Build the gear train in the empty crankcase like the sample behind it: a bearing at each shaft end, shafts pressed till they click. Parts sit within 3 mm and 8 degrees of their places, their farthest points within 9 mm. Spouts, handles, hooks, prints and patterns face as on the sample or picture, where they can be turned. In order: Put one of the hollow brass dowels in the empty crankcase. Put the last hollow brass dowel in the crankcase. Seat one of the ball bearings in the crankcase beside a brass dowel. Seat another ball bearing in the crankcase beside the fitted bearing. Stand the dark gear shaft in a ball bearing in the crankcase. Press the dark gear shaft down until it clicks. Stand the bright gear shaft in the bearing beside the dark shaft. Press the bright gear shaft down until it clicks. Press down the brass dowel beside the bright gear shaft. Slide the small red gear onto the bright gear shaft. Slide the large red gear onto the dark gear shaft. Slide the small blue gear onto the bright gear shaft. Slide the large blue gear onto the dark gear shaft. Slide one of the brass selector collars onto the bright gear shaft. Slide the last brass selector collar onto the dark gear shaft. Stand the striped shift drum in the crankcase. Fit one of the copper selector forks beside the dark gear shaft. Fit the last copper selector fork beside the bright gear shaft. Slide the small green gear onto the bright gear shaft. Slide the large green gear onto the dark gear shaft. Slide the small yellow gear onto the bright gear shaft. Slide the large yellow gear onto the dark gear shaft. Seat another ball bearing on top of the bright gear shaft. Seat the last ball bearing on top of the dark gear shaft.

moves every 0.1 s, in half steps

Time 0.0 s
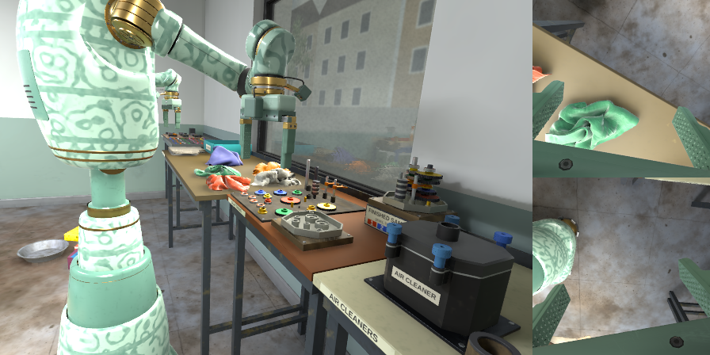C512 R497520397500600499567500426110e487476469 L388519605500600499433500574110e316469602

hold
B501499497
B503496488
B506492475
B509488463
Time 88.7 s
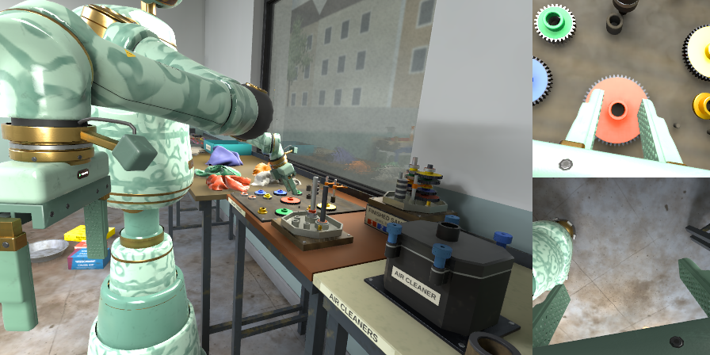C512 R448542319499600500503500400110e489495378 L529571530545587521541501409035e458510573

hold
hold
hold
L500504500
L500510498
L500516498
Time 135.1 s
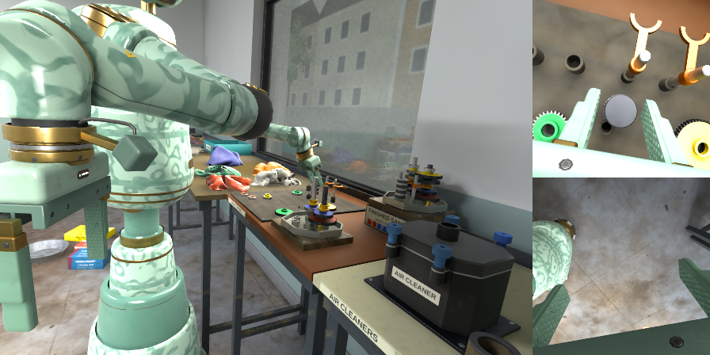C512 R448542319499600500503500400110e489495379 L556565547545587520540500408043e467505568

L500520500
L500514500
hold
L498502500
L498500500500500500460
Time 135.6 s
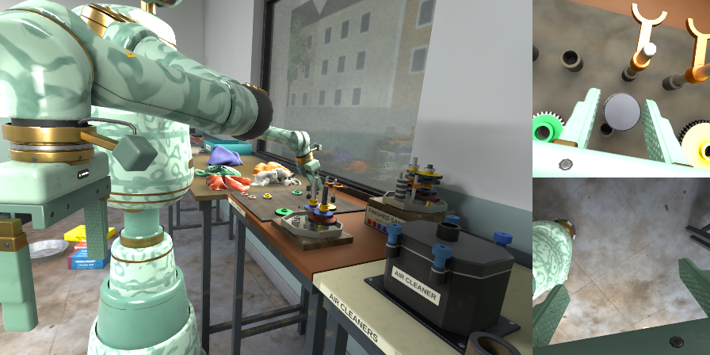C512 R448542319499600500503500400110e489495379 L556569547545587520540500408043e467506567

L500500500500500500460
L500498500500500500460
hold
L500496500
L500484502
L498466500
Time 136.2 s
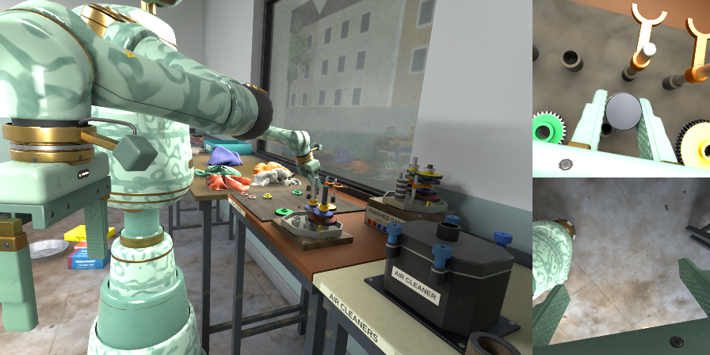C512 R448542319499600500503500400110e489495378 L556568547545587520540500408029e467506567

L498440498
L494416492
L482412472
L470422446
L459450424
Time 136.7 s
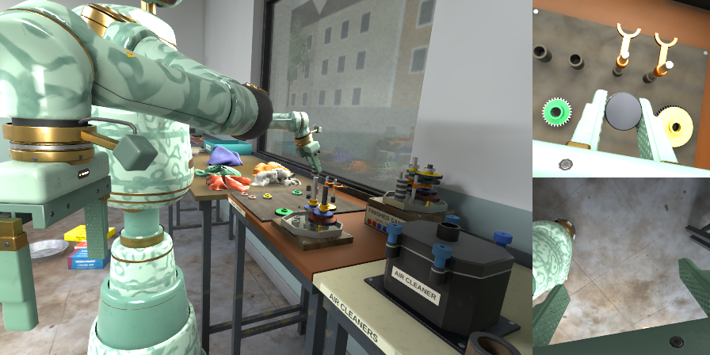C512 R448542319499600500503500400110e489495379 L552549541545587520540500408029e468500571

L451476410
L449492404
L449496402
L451500400
L453500398
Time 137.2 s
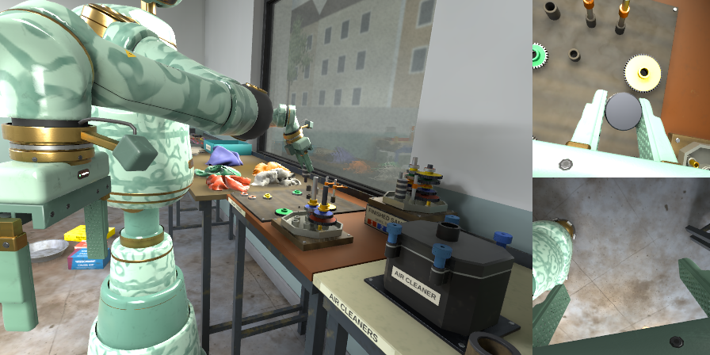C512 R448542319499600500503500400110e489495379 L539545516545587520540500408029e472504563

L457500396
L463498396
L469498396
L475498394
L479498392
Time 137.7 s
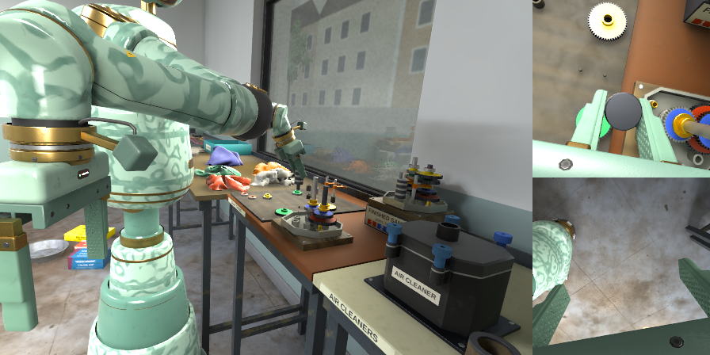C512 R448542319499600500503500400110e489495379 L529546487545587520540500408029e479508543

L483498392
L485500392500500500500e511504398
L487500394
L489512404
L491524420
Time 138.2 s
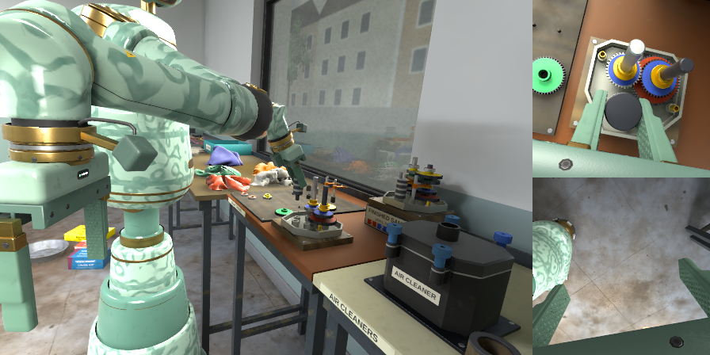C512 R448542319499600500503500400110e489495379 L526547459545587521541501409029e482508517

L494532452
L498530484
L498518500
L498506504
hold
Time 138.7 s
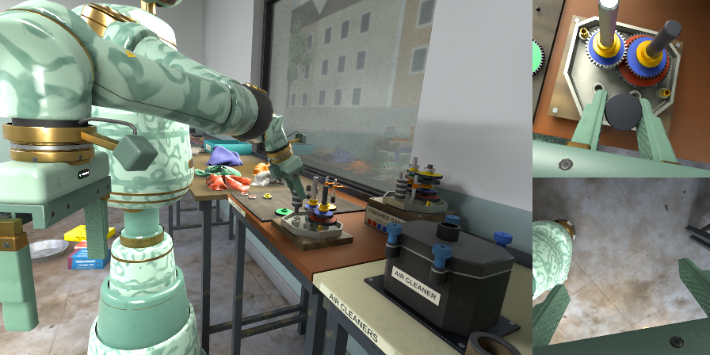C512 R448542319499600500503500400110e489495379 L525553453545587520540500409029e480509511

hold
L500508500
L500518500
L498524500
L498522502
